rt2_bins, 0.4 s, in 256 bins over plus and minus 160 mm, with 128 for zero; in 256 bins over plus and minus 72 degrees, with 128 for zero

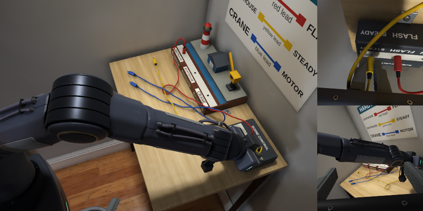R 365 -108 1136, 66 75 -7, 69 -64 -34, 110. L 717 21 872, 71 -2 -71, 3 100 0, 11. Camera 363 -184 1545, 18 55 -81, 94 -34 -2

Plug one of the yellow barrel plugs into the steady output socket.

0 128 128 128 128 128 128 0 127 128 120 128 128 128 255
